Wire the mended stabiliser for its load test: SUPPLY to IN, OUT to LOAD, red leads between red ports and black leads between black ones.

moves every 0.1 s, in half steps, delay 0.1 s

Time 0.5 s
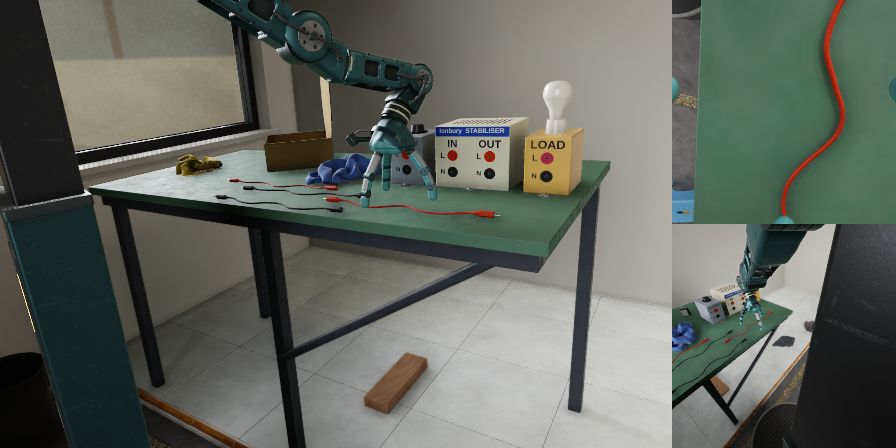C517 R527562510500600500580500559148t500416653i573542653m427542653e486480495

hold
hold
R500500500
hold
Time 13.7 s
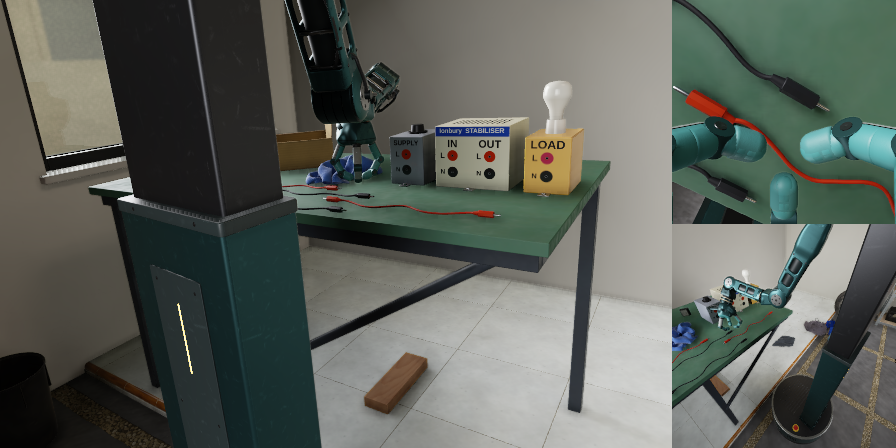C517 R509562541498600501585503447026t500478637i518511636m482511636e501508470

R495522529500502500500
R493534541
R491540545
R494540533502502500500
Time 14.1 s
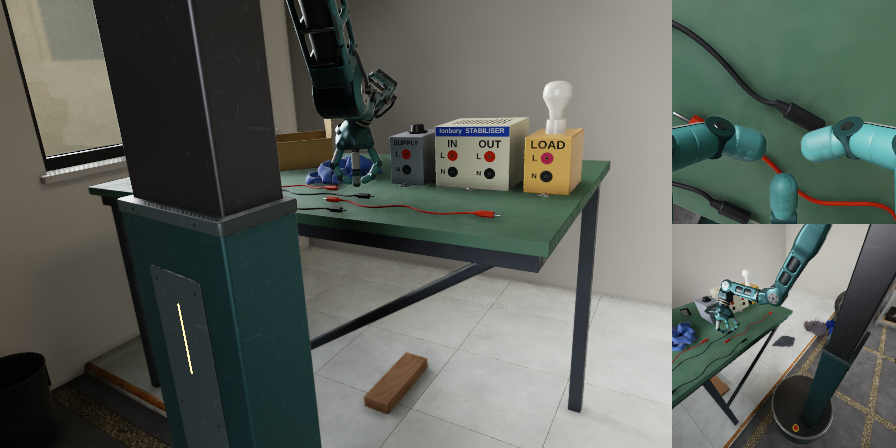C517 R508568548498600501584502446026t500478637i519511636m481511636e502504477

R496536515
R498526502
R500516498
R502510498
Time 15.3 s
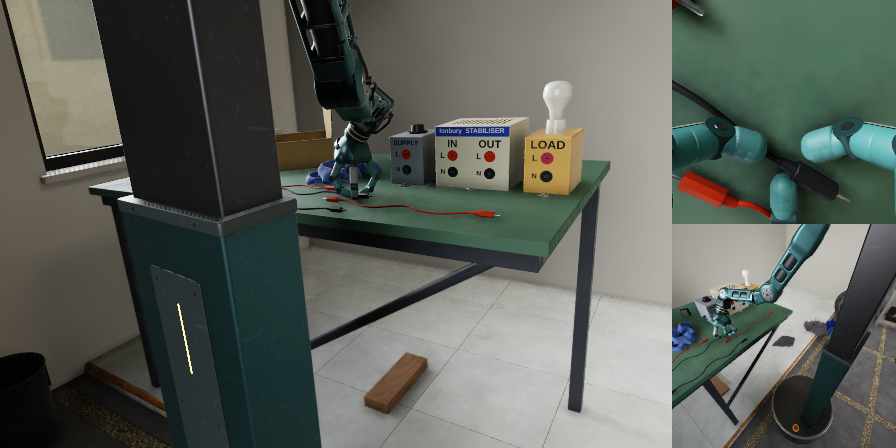C517 R507575551497600502584503445026t500479636i519511636m481511636e503503480

Rt500504501i496498500m504498500
Rt500499500i496498500
Ri496498500m504498500
Ri496498500m504498500
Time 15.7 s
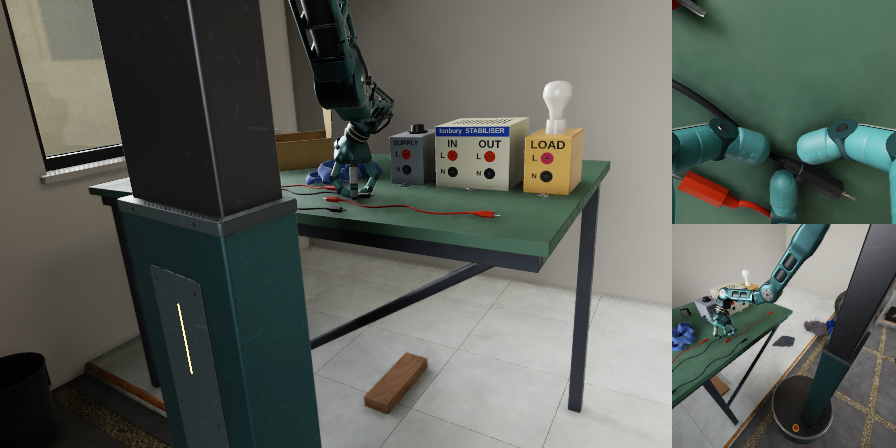C517 R507575551498600502584503445020t500480635i515509636m485509636e503503480

Ri496498500m500500501
Ri496498500m499501500
Rt500501500i498499498m503498498
Rt500507498i491495493m511494493
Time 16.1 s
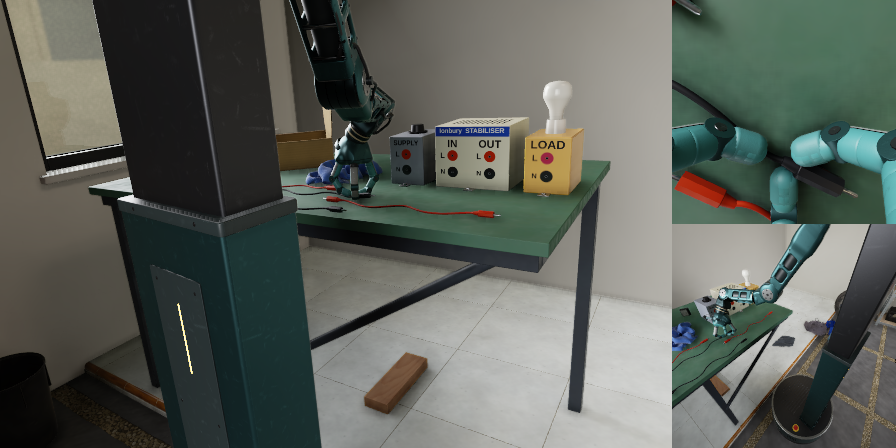C517 R507575551498600502584503445017t500479635i512507637m485508637e503503480

Rt500513494i484491486m518489486
Rt500516491i481489482m521488482
Rt500513492i481489483
Rt500507497i481489483m520488483
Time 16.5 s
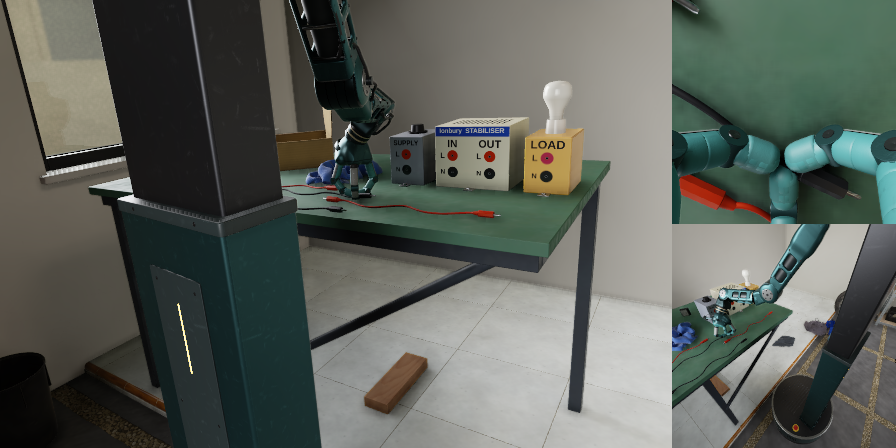C517 R507576551498600502584503445002t500492629i509505634m491505634e503503480

Ri480488483
Rt500505498m521488483
Rt500506497i479488482m521488482
Rt500507496i478488481m522487481
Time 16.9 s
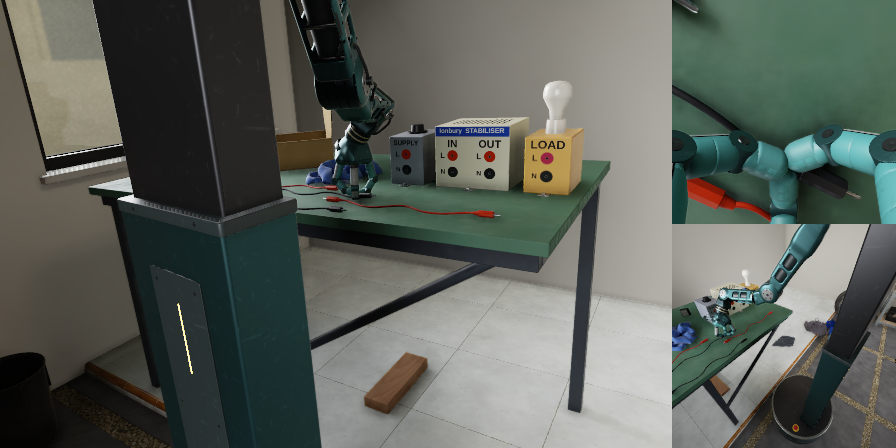C517 R507575551498600502584503445001t500494630i508505635m491505635e503503480

hold
Rt500507495i478487480m523487480
Ri477487480
R500500500t500508495
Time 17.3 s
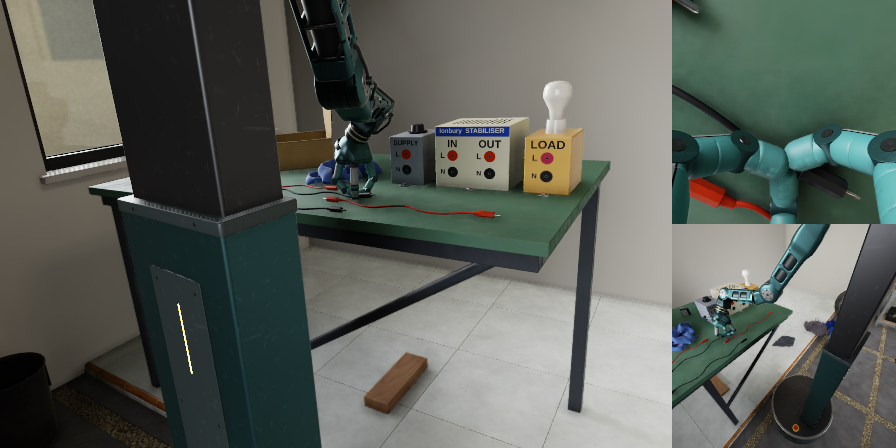C517 R507575551498600502584503445001t500494631i508505636m491505636e503503480

R500490500t500508494
R500480500i476486478m524486478
R500468500t500509493
R500466500t500507494i478488481m522487481
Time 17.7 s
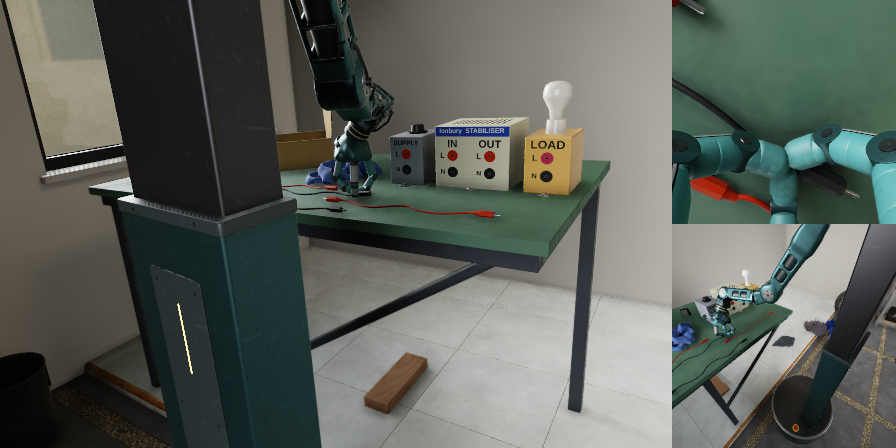C517 R507572551498600502584503445000t500494632i508505637m491505637e502504479

R500472500t500505496i481489484m519489484
R500482500t500503498i483490488m517490488
R500492500t500501500i486492491m514492491
R500498500t500499501i490494494m510494494
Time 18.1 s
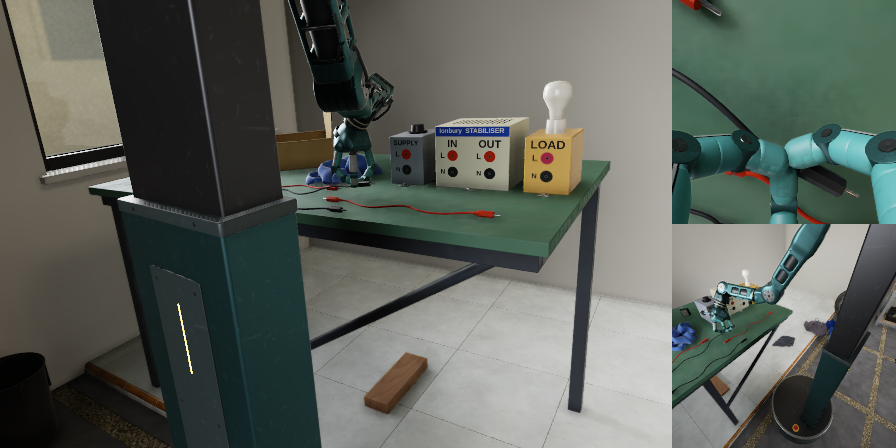C517 R507567551498600502584503445001t500494633i508505638m491505638e502504478

Rt500498501i491495494m509495494
Rt500499500
hold
hold
hold
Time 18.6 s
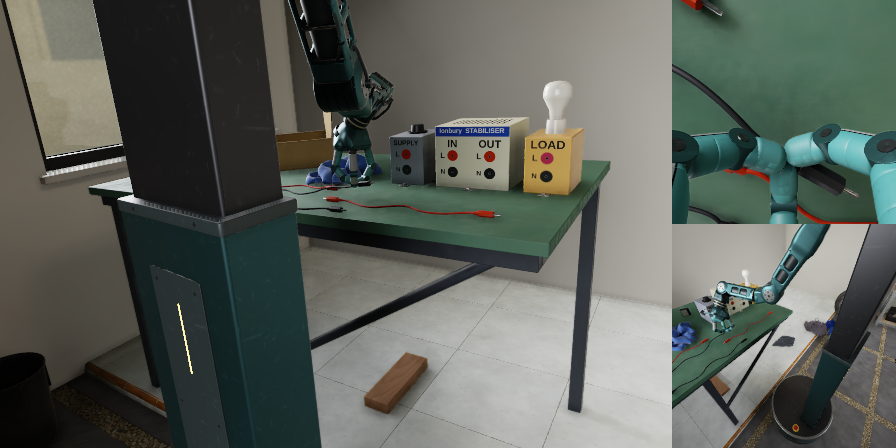C517 R507567551498600502584503445002t500492634i508505639m491505639e502504478

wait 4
R515496494500494498500m510494493
R533492488501486494500
R552488482501476492500
R570488474501470490500
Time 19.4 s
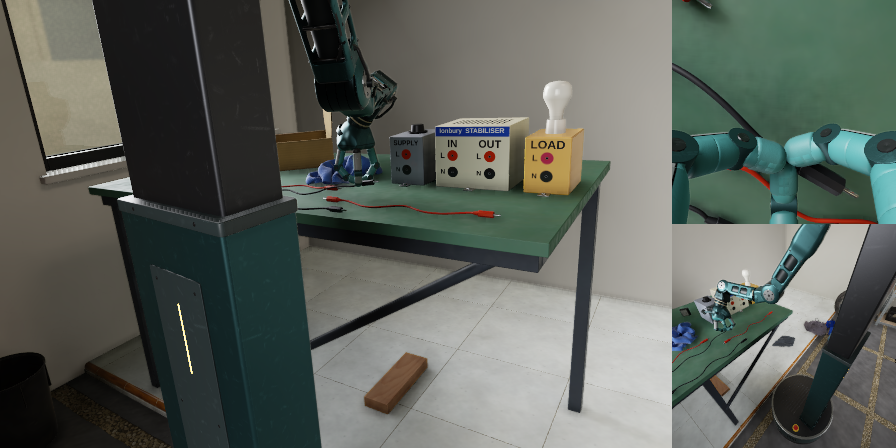C517 R512566549501600502588501452002t500492634i508505639m491505639e505503478

R577490469503466488500
R579494469502466486500
R579496469500466486500
R579498469500466486500
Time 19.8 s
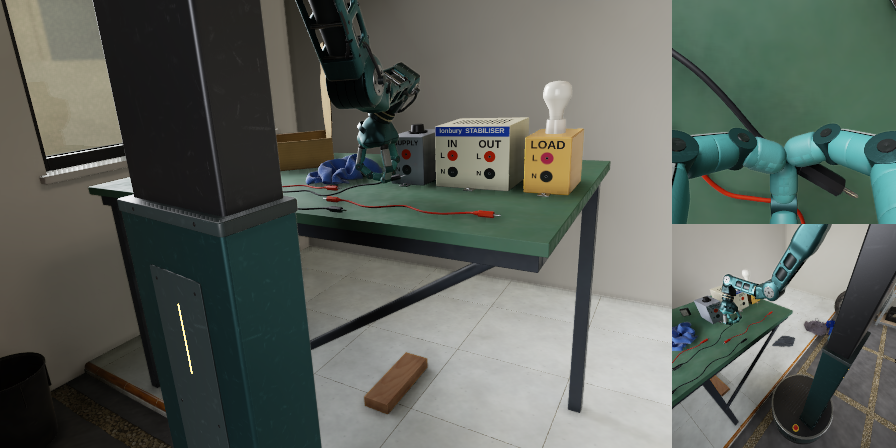C517 R529564543509599506597493475002t500492634i509505639m491505639e511502477

R581498469500466486500
R581498467502466486500
R579500467503466488500
R579500467501464488500
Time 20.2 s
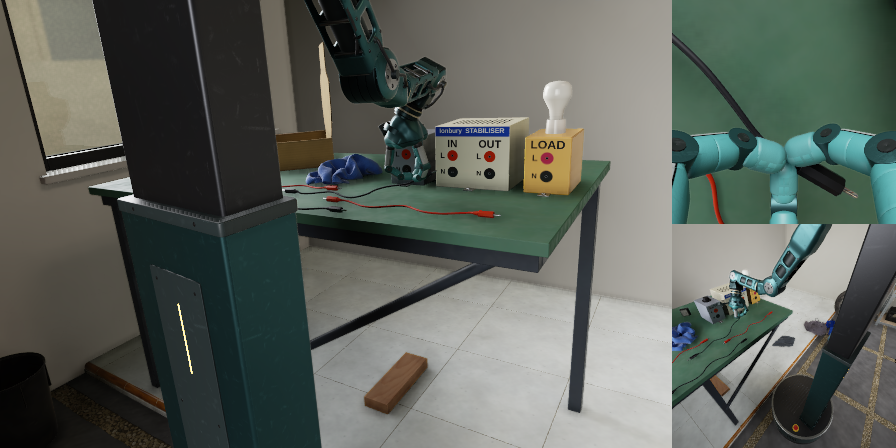C517 R549564535518598511598482504002t500492634i509505639m491505639e518500476

R579498467500464486500
R579496465502466486500
R579494465502466486500
R577492465502466486500
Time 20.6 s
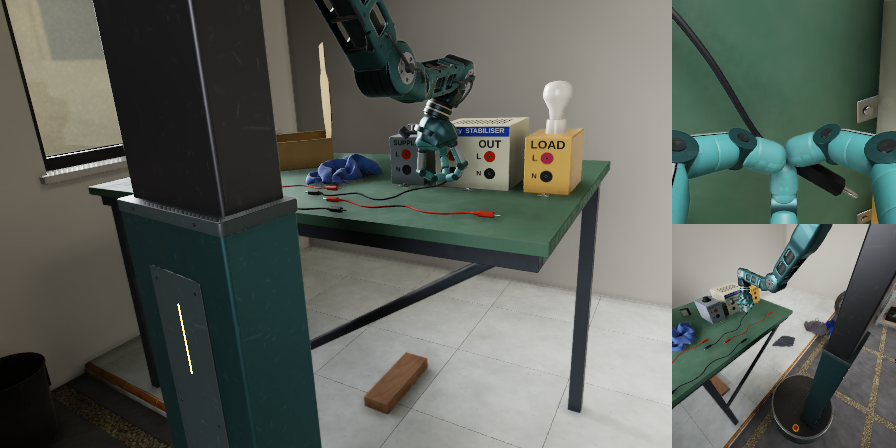C517 R565563529523596518593473526002t500492634i509505639m491505639e524498474

R577490465503466488500
R574488464501466488500
R574484464500464486500
R575482466500464486500
